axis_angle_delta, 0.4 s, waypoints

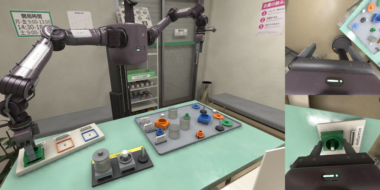R 57 -751 56, 0 0 -100, -93 37 0, 67. L 483 284 376, 0 0 -100, 0 -100 0, 110. Base. Camera 698 -882 452, -51 79 -35, 85 53 -5

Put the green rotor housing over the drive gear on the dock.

right position: 0.0 0.0 0.0; gripper: 7.8
left position: 0.0 0.0 0.0; rotation: -0.60 -0.80 0.11 0.1
base: 0.0 0.0 0.0
